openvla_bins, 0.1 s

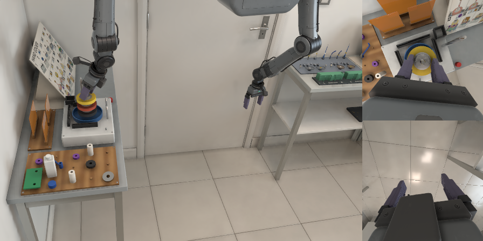R 423 -96 2002, -8 79 61, 87 -24 43, 94. L -393 -114 1407, -49 60 63, 29 -57 77, 46. Base. Camera 1777, 8 -79 -61

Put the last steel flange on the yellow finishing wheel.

128 128 128 128 128 128 255 130 125 119 128 124 124 125 128 128 128
